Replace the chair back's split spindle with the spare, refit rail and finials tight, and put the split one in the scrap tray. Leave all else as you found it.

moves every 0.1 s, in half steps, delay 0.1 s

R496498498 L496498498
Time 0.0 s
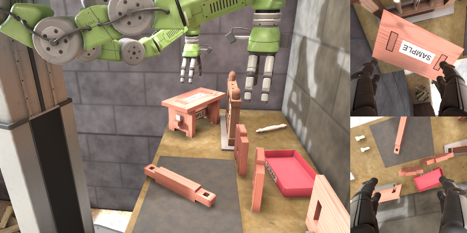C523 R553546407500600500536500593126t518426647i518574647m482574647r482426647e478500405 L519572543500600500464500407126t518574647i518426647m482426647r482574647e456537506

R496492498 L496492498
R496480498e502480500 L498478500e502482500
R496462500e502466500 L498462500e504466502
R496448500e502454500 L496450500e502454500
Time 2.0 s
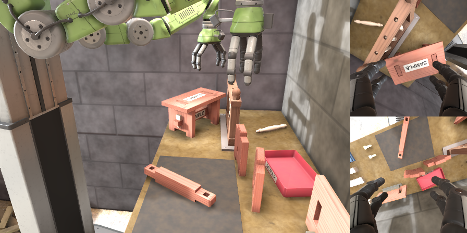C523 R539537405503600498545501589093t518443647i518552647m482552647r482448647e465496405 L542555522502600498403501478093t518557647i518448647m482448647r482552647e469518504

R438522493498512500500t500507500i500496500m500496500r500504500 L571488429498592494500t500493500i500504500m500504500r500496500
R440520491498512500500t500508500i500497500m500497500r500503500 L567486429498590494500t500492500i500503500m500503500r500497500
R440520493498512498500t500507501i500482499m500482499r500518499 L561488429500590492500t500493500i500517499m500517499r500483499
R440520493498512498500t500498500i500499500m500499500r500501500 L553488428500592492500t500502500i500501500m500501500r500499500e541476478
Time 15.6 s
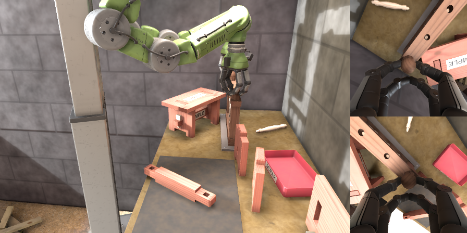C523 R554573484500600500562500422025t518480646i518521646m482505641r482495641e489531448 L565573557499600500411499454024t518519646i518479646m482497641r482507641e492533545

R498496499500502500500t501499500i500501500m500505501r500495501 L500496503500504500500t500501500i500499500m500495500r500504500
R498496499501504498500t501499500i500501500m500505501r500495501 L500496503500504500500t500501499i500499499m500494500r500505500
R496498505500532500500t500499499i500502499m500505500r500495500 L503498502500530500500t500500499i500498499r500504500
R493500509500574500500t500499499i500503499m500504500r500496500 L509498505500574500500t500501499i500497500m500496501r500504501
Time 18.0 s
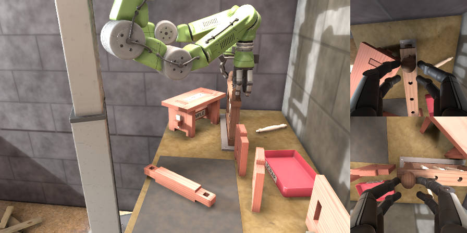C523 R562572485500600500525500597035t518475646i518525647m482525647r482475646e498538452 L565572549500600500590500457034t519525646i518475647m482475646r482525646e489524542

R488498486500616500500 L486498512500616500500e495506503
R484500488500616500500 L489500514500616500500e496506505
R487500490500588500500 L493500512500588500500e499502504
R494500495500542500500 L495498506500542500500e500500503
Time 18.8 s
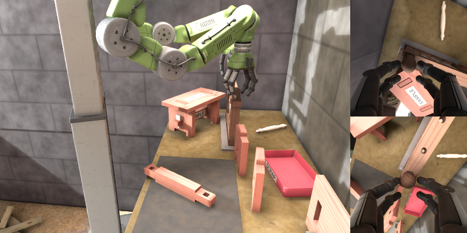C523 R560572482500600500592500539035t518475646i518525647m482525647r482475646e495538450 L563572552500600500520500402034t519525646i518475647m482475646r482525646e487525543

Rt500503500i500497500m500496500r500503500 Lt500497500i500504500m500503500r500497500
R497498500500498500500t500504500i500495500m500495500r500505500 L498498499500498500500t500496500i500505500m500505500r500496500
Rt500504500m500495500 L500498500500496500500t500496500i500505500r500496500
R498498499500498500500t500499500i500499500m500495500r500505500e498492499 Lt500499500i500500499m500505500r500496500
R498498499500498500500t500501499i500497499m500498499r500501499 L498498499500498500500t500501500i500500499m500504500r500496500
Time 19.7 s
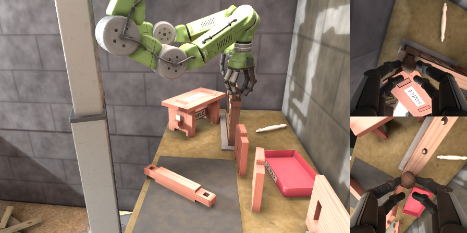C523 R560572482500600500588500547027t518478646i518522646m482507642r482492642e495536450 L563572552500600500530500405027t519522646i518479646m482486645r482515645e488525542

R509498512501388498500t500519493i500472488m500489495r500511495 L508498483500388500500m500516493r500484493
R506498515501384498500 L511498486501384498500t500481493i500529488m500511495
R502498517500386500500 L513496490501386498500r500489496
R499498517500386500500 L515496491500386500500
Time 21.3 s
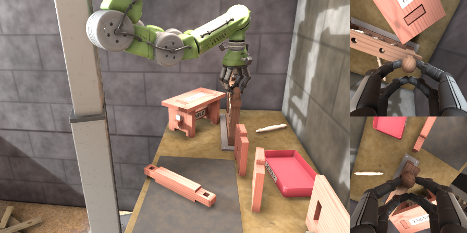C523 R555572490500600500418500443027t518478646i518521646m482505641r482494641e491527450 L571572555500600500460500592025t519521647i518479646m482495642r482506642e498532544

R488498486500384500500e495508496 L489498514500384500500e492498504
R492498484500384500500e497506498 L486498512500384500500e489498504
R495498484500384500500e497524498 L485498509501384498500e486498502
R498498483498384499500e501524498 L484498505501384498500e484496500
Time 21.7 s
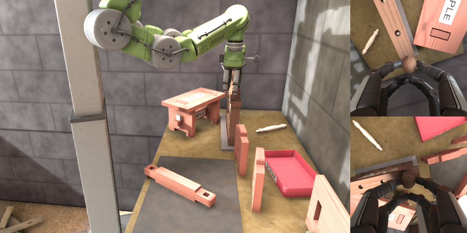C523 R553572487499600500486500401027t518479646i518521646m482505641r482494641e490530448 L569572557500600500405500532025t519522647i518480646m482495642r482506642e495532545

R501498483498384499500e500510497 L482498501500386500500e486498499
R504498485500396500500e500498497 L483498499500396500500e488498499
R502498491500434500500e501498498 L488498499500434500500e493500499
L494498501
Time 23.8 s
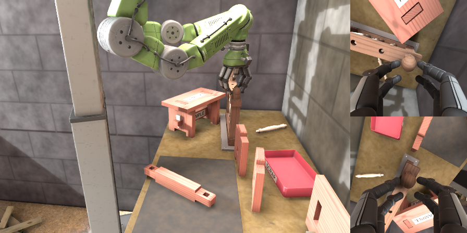C523 R557572491500600500401500486034t518475647i518525646m482522646r482478646e496537453 L572572553500600500506500600034t518525647i518475647m482476646r482524646e496522543

R514500495500616500500 L490498484500616500500
R513500493500616500500 L488498486498616499500e491498495
R511498489500616500500 L484498488498616499500e488508496
R511498486500616500500 L482498491500616500500e488512496
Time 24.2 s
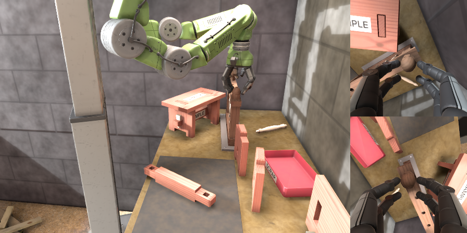C523 R560572490500600500423500564034t518475647i518525646m482525646r482475646e498537453 L570572550500600500577500563034t518525647i518475647m482475647r482525647e493521542

R507498485498616499500 L481498495500614500500e487510497
R504500482498616499500 L481500498500616500500e488510499
R499498482500614500500 L482500501500616500500e487510500
R496498482500616500500 L482498504500616500500e489510501
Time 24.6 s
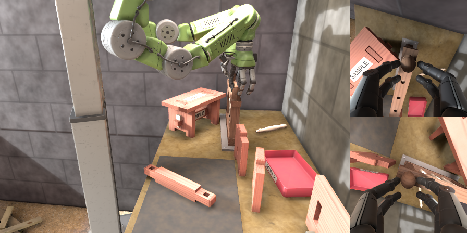C523 R562572486500600500495500600033t518475647i518525646m482525646r482475646e498537452 L567572549500600500599500486034t518525647i518475647m482475647r482525647e490523542

R492500484500616500500 L481498508500616500500e490510503
R490500484500616500500 L484500510500616500500e492506504
R485500486500616500500 L487500513500616500500e495502503
R486498489500606500500 L490498513500606500500e498504503
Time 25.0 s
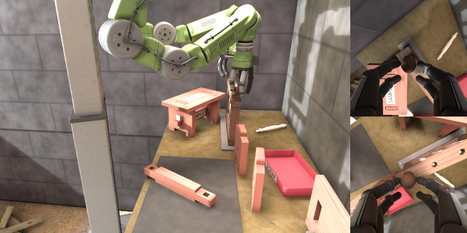C523 R561572483500600500570500571033t518475647i518525646m482525646r482475646e496537451 L564572551500600500557500418034t518525647i518475647m482475647r482525647e488524542

R489500494500564500500 L493500509500566500500e500506503
R494498498500524500500
hold
L498498499
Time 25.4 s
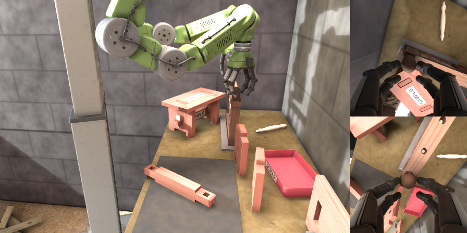C523 R559572482500600500592500539034t518475647i518525646m482525646r482475646e495537450 L563572552500600500521500402034t518525647i518475647m482475647r482525647e488525543

R498500499
Lt500499500i500501500
Rt500505500i500496500m500495500r500504500 Lt500495500i500505500m500505500r500495500
R498500499500498500500 L498498499500498500500
R500500500t500505500i500496500r500504500 Lt500495500i500505500m500505500r500495500
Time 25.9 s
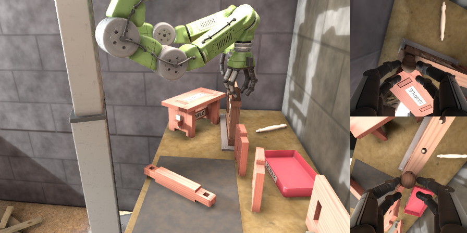C523 R559572482500600500592500540030t518478647i518524647m482522646r482478646e495537450 L563572552500600500521500402030t518523647i518477647m482478647r482522647e488525543

R500500500500496500500t500499500i500501500m500495500r500504500e500494500 L498500499500498500500t500500499i500500499m500505500r500495500
Rt500502499i500499500m500499500r500501500 L498500499500496500500t500492497i500512496m500509497r500491497
R498498499500496500500t500509497i500489497m500490497r500509497 L498500499500496500500t500485495i500522492m500518493r500482493
R502498501501470498500t500517494i500478492m500482492r500518493 L501498496500470500500t500480492i500528488m500523489r500477489
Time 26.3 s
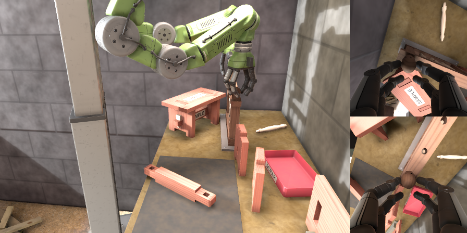C523 R559572482499600500591501542029t518478647i518523647m482518646r482481646e495536450 L563572552500600500524500403027t518521646i518478646m482488644r482512644e488525543

R508498506501426498500t500521492i500473489m500476489r500524490 L504498488500426500500m500517492r500483492
R511498511500396500500t500519492i500473489m500483492r500517492 L507498485500396500500t500480492i500528488
R509496515500386500500t500520492i500472489r500512495 L511496486501386498500m500511495r500489495
R505496517501386498500r500511495 L511496489501384498500
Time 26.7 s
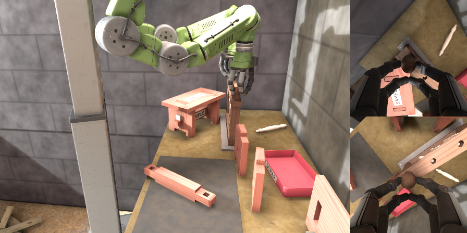C523 R562572484500600500548501588026t519479646i518522646m482505641r482494641e496533451 L564572550500600500577500436026t518520646i518478646m482494641r482506641e490528542

R502496517501386498500i500473489 L515496491500384500500
R499496517500384500500e505488507 L515496494500384500500
R494496518500384500500e507496508 L515496497500386500500e523508500
R490496515500386500500e503500505 L514496501501386498500e519498502
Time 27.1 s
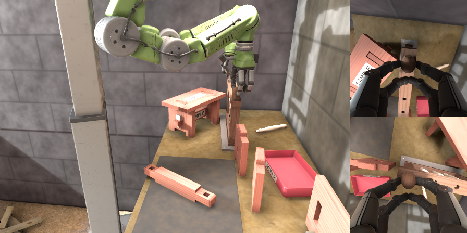C523 R562572488500600500468500595026t519479647i518522646m482505641r482494642e497531452 L568572549500600500599500513026t518520646i518478646m482494642r482506642e494532542

R488496516502386501500e500498503 L515496504500384500500e518496504
R486496512502384501500 L512496507500384500500e518500504
R483496509500384500500 L511496509501386498500e516498505
R481496505500384500500e491484498 L509496512501384498500e513500505
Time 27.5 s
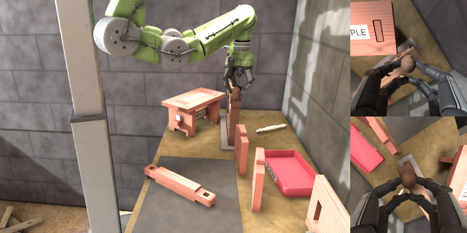C523 R560572490500600500409500541026t519479647i518522646m482505641r482494642e495528452 L571572551500600500558500582026t518520646i518478646m482494642r482506642e497531543

R480496502500386500500e496498499 L507496513501384498500e511500506
R478496498502386501500 L503496515500384500500e509500507
R479496494500386500500e491490495 L500496516500386500500e505500507
R482498491500386500500e492498497 L496496515501386498500e501498506
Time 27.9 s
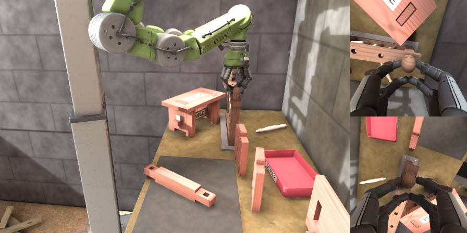C523 R556572490500600500408500461026t519479647i518521647m482505641r482494642e492527450 L571572554500600500479500598025t518520646i518479646m482494642r482506642e498532544

R484498488500384500500e495506496 L493496512501384498500e496498505
R487496485500384500500e497506498 L490496513500384500500e493496505
R488496483500384500500e497506498 L489496511500384500500e492498504
R494498482500386500500e495522496 L485496509500384500500e488498503
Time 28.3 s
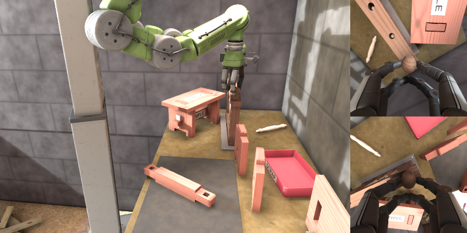C523 R553572488499600500466500406026t519479647i518522647m482505641r482494642e490529449 L569572557500600500414500551025t518521647i518480646m482494642r482506642e496532545

R496498482500386500500e500522497 L484496505501384498500e486494502
R500496480500384500500e498508496 L483496502500384500500e486496499
R504496482500384500500e498496496 L483496499500384500500e487500497
R504498485500412500500e500494497 L487496497500412500500
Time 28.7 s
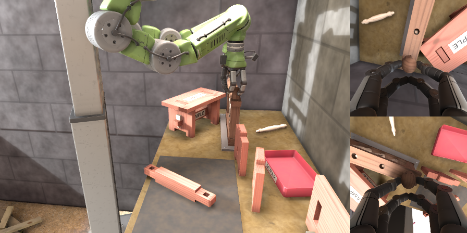C523 R554572484499600500546500411026t519479647i518522647m482505641r482494642e490532448 L566572557499600500404499472026t518521647i518480646m482494642r482506642e493531545

R501498493500456500500 L492496497501456498500
hold
hold
Ri501474489 Li500526490
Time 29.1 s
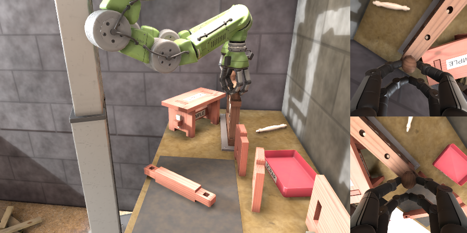C523 R554572484499600500562500421026t519479647i518522647m482505641r482494642e490531448 L565572557500600500411500454026t518521647i518480646m482494642r482506642e492532545

Rt500510497i500487496m500495498r500505498 L499496502500502500500t500490497i500513496m500505498r500495498
R497496500501510498500t500499500i500500501m500500501r500500501 L502496501500510500500t500501500i500501500m500500501r500500501
R495498506500548497500i500501500m500501500r500499500 L506498502500548500500i500499500m500499500r500501500
R493498512498590499500t500498500i500501500m500502500r500498500 L512498504500590500500t500501500i500498500m500498500r500502500
R493498515500612500500i500502499m500502499r500498499 L514498501500612500500t500501499i500498499m500498499r500502499
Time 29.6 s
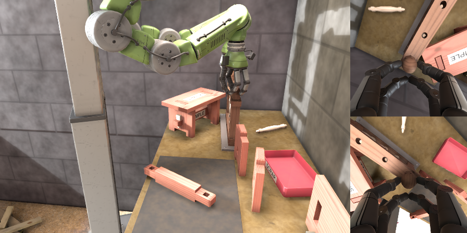C523 R553572485500600500534500406031t519477647i518524647m482507642r482492642e490533448 L567572557499600500401499484030t518524647i518478647m482493642r482507642e494530545

R496498518500614500500t500497500i500503500m500503500r500497500 L516498500500616500500t500502500i500497500m500497500r500503500
R500500516500614500500t500496499i500504499m500503500r500497500e509502507 L515498494498616499500t500503499i500497500m500497500r500503500e507490501
R503500515500616500500t500497500i500502500m500505501r500495501 L513498490498616499500i500498500
R507498513500616500500t500501500i500499500m500511503r500490503 L510500487500616500500t500501500m500497500r500503500
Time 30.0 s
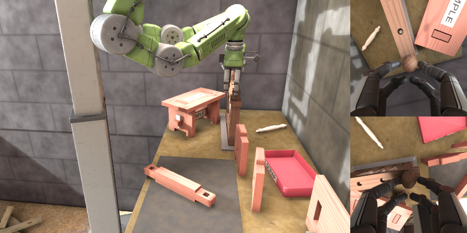C523 R554572488500600500454500411038t519473647i518527646m482510642r482489642e492535450 L570572556500600500422500562036t518527646i518475647m482490642r482510642e496527545

R510498513501616498500t500502500m500512504r500489503 L507500485500616500500t500498500m500490502r500509502
R513498510501616498500m500511504r500490503 L505498484500616500500m500489503r500511503
R512500507500616500500m500507502r500493502 L501498483500616500500m500489504r500511504
R513498503500616500500m500504501 L496498482498616499500
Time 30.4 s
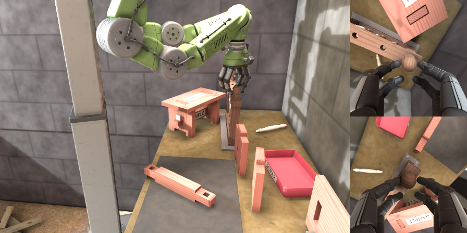C523 R557572491500600500403500474034t519475647i518525647m482522646r482477646e496537452 L572572553500600500493500600034t518526646i518475646m482480645r482520645e496523544

R514498498500616500500 L494498482498616499500m500496501r500504501
R514498495500616500500 L491498483500616500500
R513498493500616500500 L488498486500616500500m500498500r500502500
R513498490500616500500m500501500r500499500 L485500486500614500500e488500496
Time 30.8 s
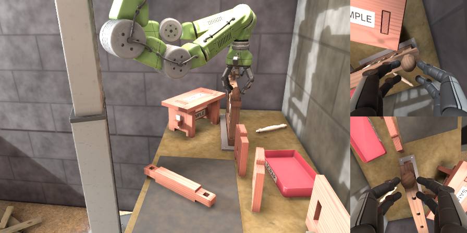C523 R560572490500600500416500554034t519475647i518525647m482524646r482476646e498537453 L570572550500600500569500572034t518525646i518475646m482476646r482524646e494520542

R511500486500616500500 L483500489500614500500e488512496
R508500483500616500500 L482498494500616500500e487516497
R504498482500616500500 L481496498498616499500e487514500
R499498482498616499500 L479498501500616500500e487512500
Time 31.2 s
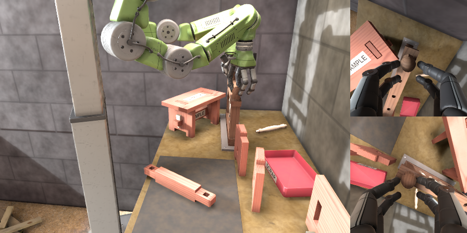C523 R562572487500600500482500598034t519475647i518525647m482525646r482475646e499537453 L567572548500600500600500499035t518525646i518475646m482475646r482525646e491523542

R496498482498616499500e487482490 L481498505500616500500e490510500
R492498484500616500500 L484500508500616500500e490506503
R490500484501616498500 L484500510500616500500e492502504
R485502486500616500500e489502491 L486502512500616500500e495506503
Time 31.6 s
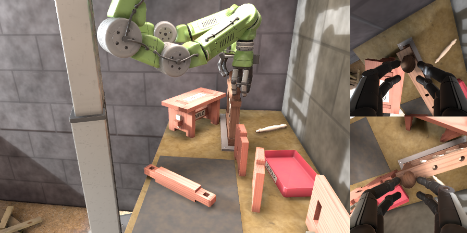C523 R561572483500600500561500579034t519475647i518525647m482525646r482475646e497537451 L564572550500600500567500425035t518525646i518475646m482475646r482525646e488524542

R486498489500608500500 L490496513500608500500e496502505
R489498494500570500500 L494498511500570500500e500500503
R495500496
Re497480498 L500496500500504500500e503502500
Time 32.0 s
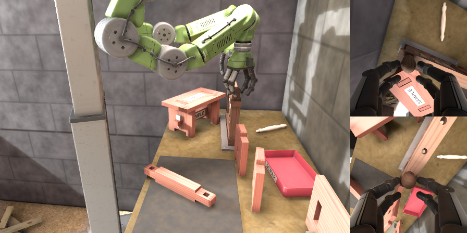C523 R559572482500600500592500539034t519475647i518525647m482525646r482475646e495537450 L563572552500600500521500402035t518525646i518475646m482475646r482525646e488525543

L498498499500500500500
hold
hold
R497498500
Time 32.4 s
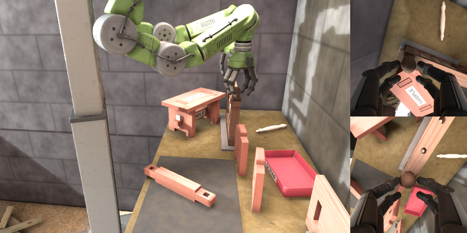C523 R559572482500600500592500539034t519475647i518525647m482525646r482475646e494534450 L563572552500600500521500402035t518525646i518475646m482475646r482525646e488525543

hold
hold
R500500500 L498500499
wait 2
R497498500
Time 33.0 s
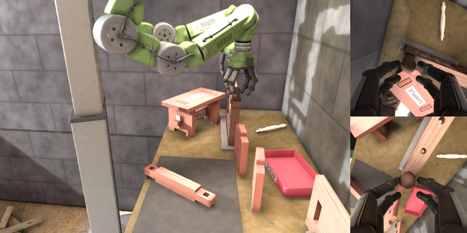C523 R560572482500600500592500539034t519475647i518525647m482525646r482475646e494534450 L563572552500600500521500402035t518525646i518475646m482475646r482525646e488525543

hold
Rt500505500i500495500m500496500r500505500 Lt501496500i500504500m500504500r500496500
L498498499500498500500
R498500499500498500500t500502500i500495500m500496500 Lt500496500i500504500
Rt500499499i500499499m500496500r500505500 L498498499500498500500i500499500m500504500r500496500
R498500499500496500500m500496500 L498500499500498500500t500501500m500504501r500496501
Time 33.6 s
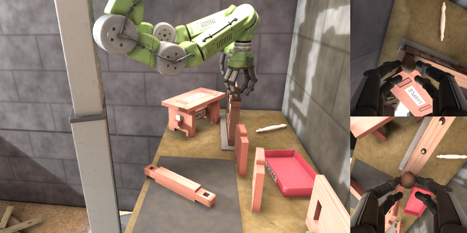C523 R560572482500600500592500540030t519476647i518523647m482521646r482480646e494534450 L563572552500600500522500402030t518522647i518476647m482479646r482521646e488525543

Rt500507499i500492498m500495499r500505499 L498500499500496500500t500499500i500501500m500501501r500499501
R500498503500474500500t500514496i500482494m500486494r500513494 L500498497500472500500t500493498i500512497m500508497r500492497
R505498507500430500500t500520493i500473489m500478490r500522490 L502498491500430500500t500485495i500522492m500518492r500482492
R510498510501398498500t500520492i500472488m500480490r500520490 L505498487501398498500t500480492i500528488m500524488r500476488
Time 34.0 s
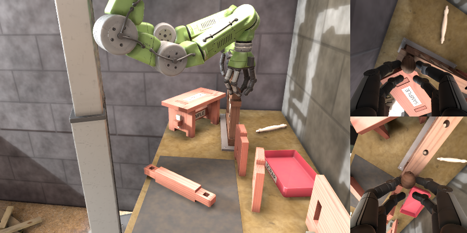C523 R560572483500600500580501560027t519479646i518521646m482508642r482492642e495533450 L563572551499600500544500410027t518521646i518478646m482487644r482513644e489526542

R507496513501386498500i500471488m500488495r500513495 L510496485501386498500i500527489m500518492r500482492
R506496515500384500500e509492507 L511496489500386500500t500481492i500528488
R502496517500384500500e513500510 L513496490500386500500t500481493e516512500
R498496516500386500500t499520492r500510495e509502507 L515496494500384500500e511500499
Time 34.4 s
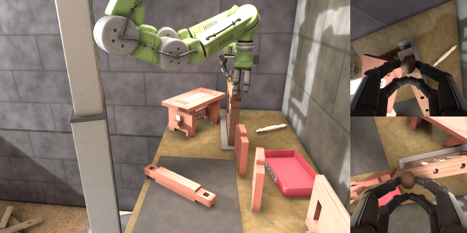C523 R562572486500600500511500599026t519479646i518520646m482506641r482495642e497531451 L566572549500600500595500470025t518519646i518478646m482494641r482506641e492531542

R495496516501386498500 L517496495500384500500i500528489
R490496515501384498500e502498504 L516496500500384500500e516502500
R489496514500384500500 L516496502500386500500
R486496512500384500500 L513496505500384500500
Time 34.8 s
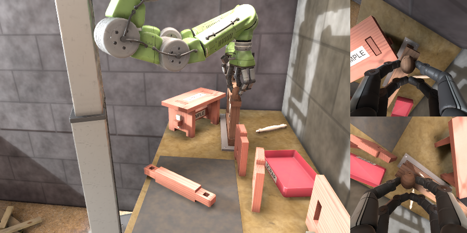C523 R561572489501600500434501575026t518478646i518520646m482506642r482495642e496531452 L569572550500600500586500550025t518519646i518478647m482494641r482506641e496531542

R484496510502386501500 L512496507501386498500e518504504
R482496506502386501500 L510496510501386498500e512500504
R482496504500384500500e492484497 L509496512500384500500e511498506
R480498500500384500500e496500499 L505496514500384500500e509498507
